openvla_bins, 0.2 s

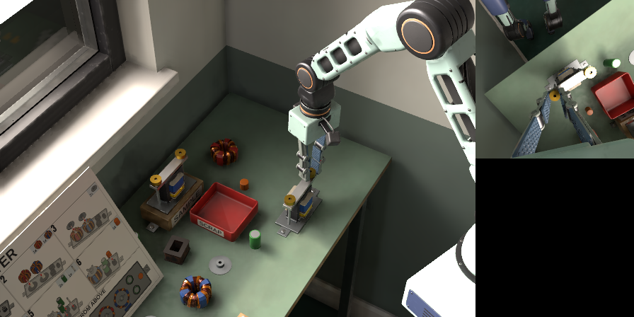R 162 22 1707, 2 69 73, -78 46 -42, 22. Camera 2120, -3 -69 -72

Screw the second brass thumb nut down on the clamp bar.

128 128 128 130 183 185 23
